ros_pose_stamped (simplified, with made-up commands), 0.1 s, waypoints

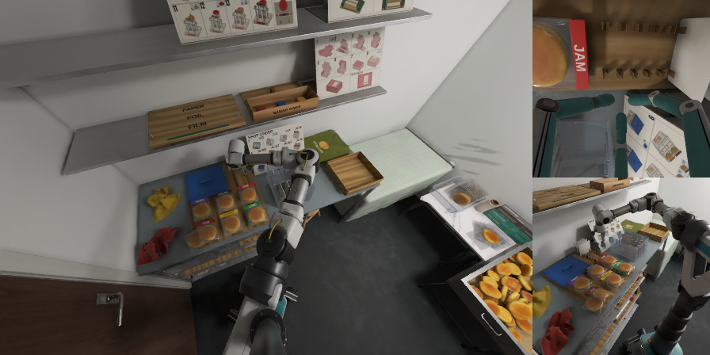R 376 -669 139, -1 -24 -97, 26 -94 22, 21, tips 0 -17 199, 14 9 199, -14 8 199. Base. Head -68 56. Camera 5 -78 1097, 21 -51 -84, -93 -37 0
pose: {position: {x: 0.3762, y: -0.6687, z: 0.1385}, orientation: {x: 0.984, y: 0.129, z: -0.022, w: 0.117}}
gripper: {position: 0.0208}
thumb: {thumb_x: 0.0000, thumb_y: -0.0169, thumb_z: 0.1992}
index: {index_x: 0.0141, index_y: 0.0092, index_z: 0.1990}
middle: {middle_x: -0.0144, middle_y: 0.0082, middle_z: 0.1990}
base: {forward: 0.0000, left: 0.0000, turn_left: 0.000}
head: {pan: -1.190, tilt: 0.982}

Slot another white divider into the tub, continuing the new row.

pose: {position: {x: 0.4672, y: -0.7077, z: 0.1385}, orientation: {x: 0.948, y: 0.286, z: -0.066, w: 0.119}}
gripper: {position: 0.0212}
thumb: {thumb_x: 0.0000, thumb_y: -0.0170, thumb_z: 0.1992}
index: {index_x: 0.0143, index_y: 0.0091, index_z: 0.1989}
middle: {middle_x: -0.0145, middle_y: 0.0091, middle_z: 0.1990}
base: {forward: 0.0001, left: 0.0000, turn_left: 0.001}
head: {pan: -1.188, tilt: 0.982}
